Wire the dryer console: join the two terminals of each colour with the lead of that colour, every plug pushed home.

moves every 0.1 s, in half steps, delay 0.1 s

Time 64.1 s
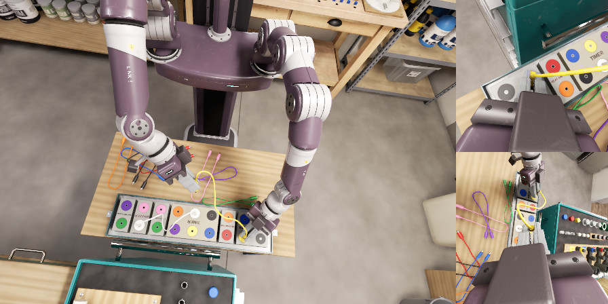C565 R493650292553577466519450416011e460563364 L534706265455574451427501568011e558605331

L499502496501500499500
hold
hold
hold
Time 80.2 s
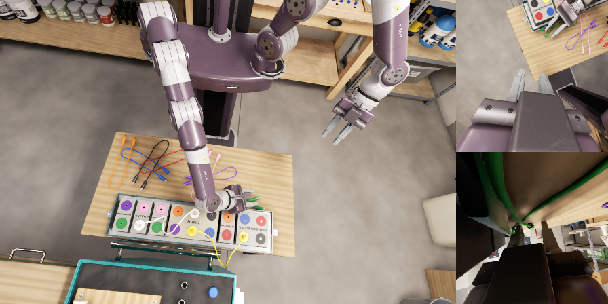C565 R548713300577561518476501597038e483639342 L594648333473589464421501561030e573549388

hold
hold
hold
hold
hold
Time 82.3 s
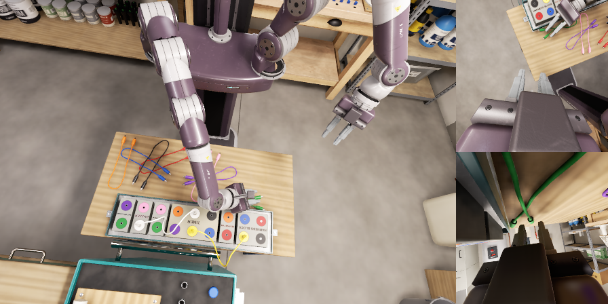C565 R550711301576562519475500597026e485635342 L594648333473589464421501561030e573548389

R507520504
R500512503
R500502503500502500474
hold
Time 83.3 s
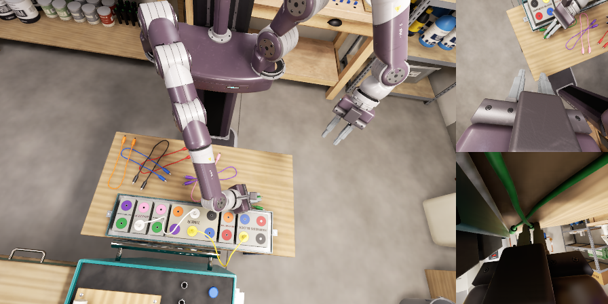C565 R552714301576562519476500597010e486642344 L594648333473589464421501561030e573548389

R497446503
R493416501
R484398507501500501500
R473384506507506502500
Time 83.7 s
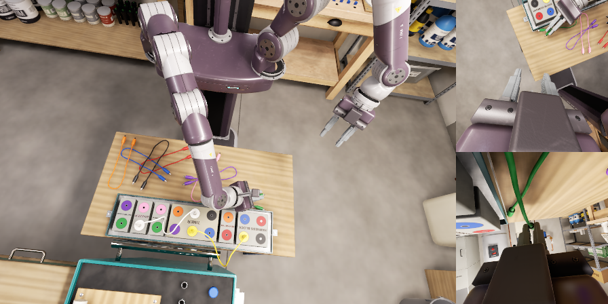C565 R552702301576562519476500597010e486630342 L594648332473589464421500561044e573549389

R462380506517516503500
R455380501528528507500 L497498503
R448380497535538508500 L493500501
R445378494537544507500 L468512492499502501500
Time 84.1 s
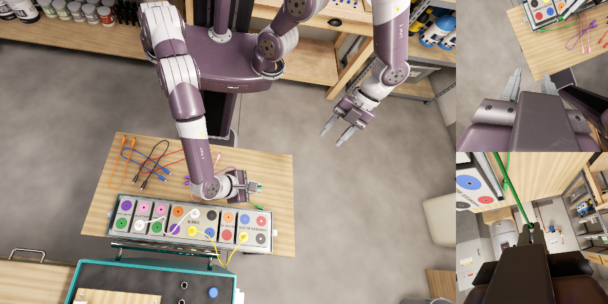C565 R544677301577562515493485599010e481604344 L594648333473589464421500561044e573548389

R446378492537548504500 L437526479497504506500
R446380492534548498500 L408538466492508512500
R446378492533548494500 L387548458488512519500
R446378492530550488500 L380552456487514521500
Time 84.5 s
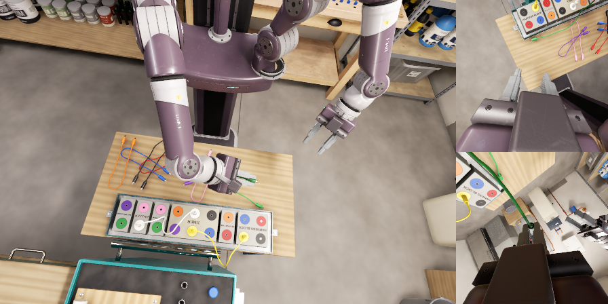C565 R532651299580559502527460588010e473581352 L579655327465586462424497565044e572550384

R445378491527550485500 L378552458488512519500
R442380494525550485500 L380548459490510515500
R436382496523550484500 L380548459490508510500
R429386500519550482500 L381548460490506504500
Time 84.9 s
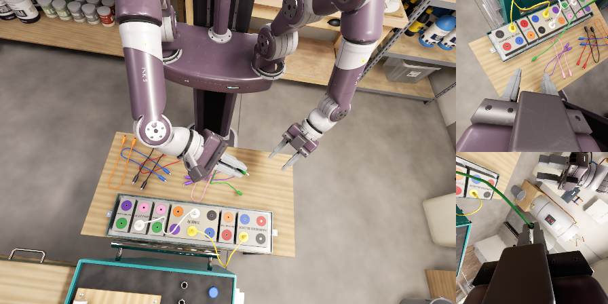C565 R520626297584552482550441563010e464564365 L553667317452578460430493571044e570557370

R422390501518550484500 L383548459492506500500
R413398507516548485500 L383550459495504494500
R408412512515542486500 L387550461495504491500
R415430517510528490500 L406550470497502494500
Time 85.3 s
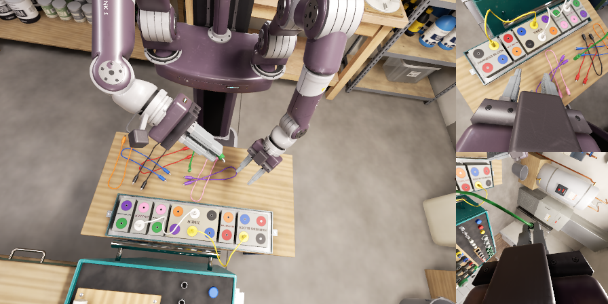C565 R503604298579545459559427535010e458552383 L528678309452578459433497574044e557567357

R431450517504516496500 L431546479499500496500
R461472511 L464526487499500499500
L489506497
L501500501
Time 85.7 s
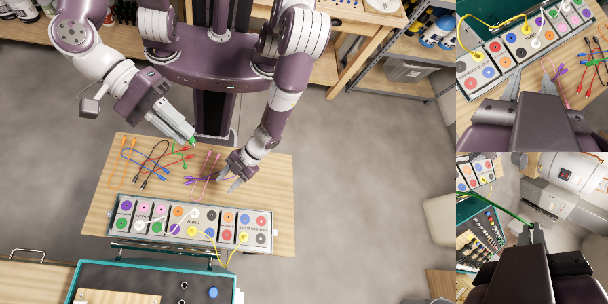C565 R491595301576544452560425526010e455548393 L515686304454579459433500575044e545575351

hold
hold
hold
hold
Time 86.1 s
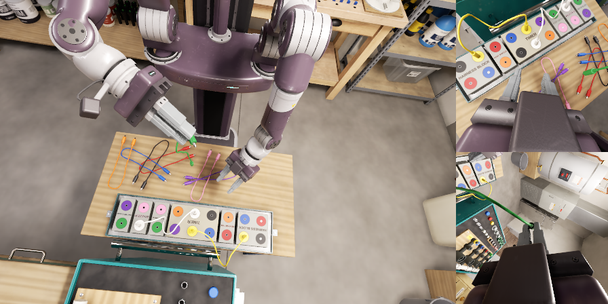C565 R491595301576544452560425526010e455548393 L515686304454578459433500575044e545575351

hold
hold
hold
hold
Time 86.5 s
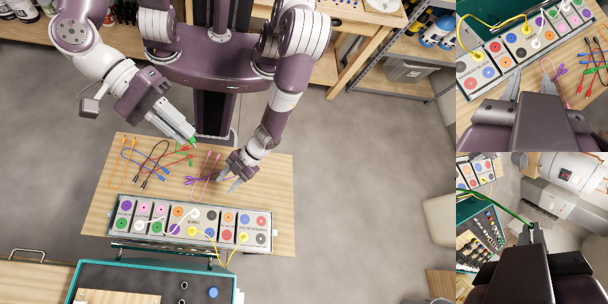C565 R491595301576544452560425526010e455548393 L515686304454578459433500575044e545575351

hold
hold
hold
hold
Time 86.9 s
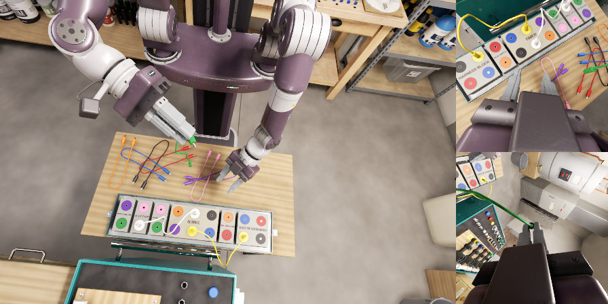C565 R491595301576544452560425526010e455548393 L515686304454578459433500575044e545575351

hold
hold
hold
hold
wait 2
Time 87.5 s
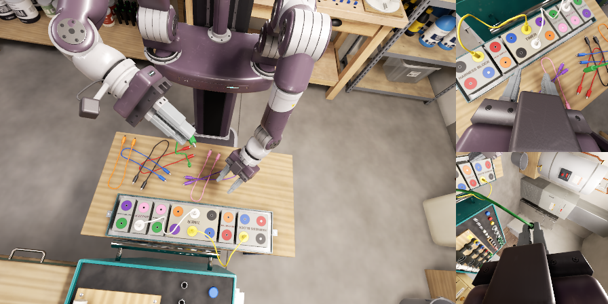C565 R491595301576544452560425526010e455548393 L515686304454578459433500575044e545575351

L484498523501500499500
L467498547506500497500
R498498504 L450500566513502496500
L435502574517504495500
